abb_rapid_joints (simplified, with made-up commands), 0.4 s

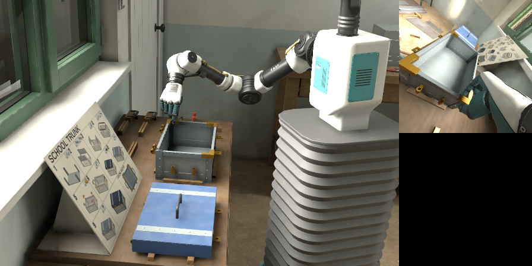R joints 28 41 98 76 -96 -50, 487 -337 135, 3 2 -100, 40 91 3, 9, tips 15 29 124, 16 62 125, 7 44 63, -10 42 57, -22 42 51. Torso joints 311. Base. Camera 876 1268 765, -27 -88 -38, -96 28 4
MoveAbsJ [27.6,40.9,98.3,76.1,-96.2,-49.7], v10, fine, tool0;
g_MoveTo 9.3;
Set_thumb [14.7,28.8,124.2];
Set_index [15.7,61.7,125.5];
Set_middle [6.8,44.5,63.1];
Set_ring [-10.4,42.0,56.8];
Set_little [-21.9,41.6,51.4];
Set_torso [311.2];
Set_base [0.0,0.0,0.0];

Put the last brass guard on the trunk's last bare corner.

MoveAbsJ [29.2,42.1,99.8,77.8,-97.7,-47.3], v60, fine, tool0;
g_MoveTo 13.0;
Set_thumb [14.7,26.8,124.2];
Set_index [14.7,67.4,124.9];
Set_middle [6.8,42.4,69.8];
Set_ring [-10.3,39.8,64.2];
Set_little [-21.1,38.2,57.9];
